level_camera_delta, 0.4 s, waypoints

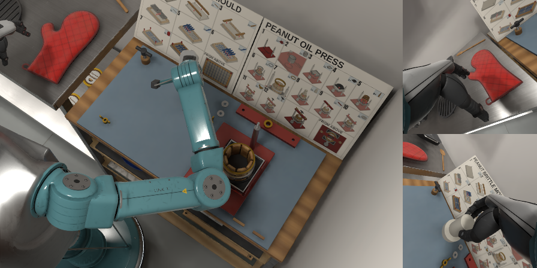R -46 1166 667, 0 100 3, 8 -3 100, 36, tips 15 20 124, 24 71 125, 7 71 126. L -584 1195 787, 0 100 0, -42 0 -91, 96, tips 15 12 123, 21 -106 124, 4 -106 125. Base. Camera 1387, -1 92 38, 100 1 0

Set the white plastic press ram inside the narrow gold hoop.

R553480416500500500485t502522494i498490497m500489497 L500500500500500500500t500500500m500500500 B500500500
